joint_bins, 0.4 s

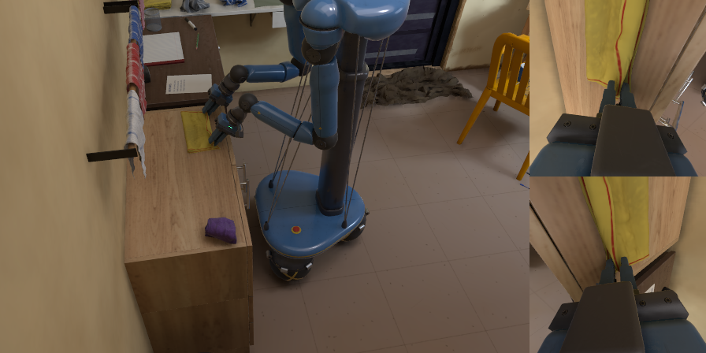R joints -22 -17 125 -15 -70 -68, 447 -127 825, 64 0 -77, 77 1 64, 13. L joints -33 -15 122 -22 -74 -57, 439 74 825, 65 0 -76, -76 0 -65, 13. Torso joints 630. Base. Camera 507 1588 2124, -13 -70 -71, -98 17 1

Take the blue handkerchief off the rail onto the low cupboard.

124 119 135 125 130 133 36 121 119 134 124 128 135 34 128 128 128 128
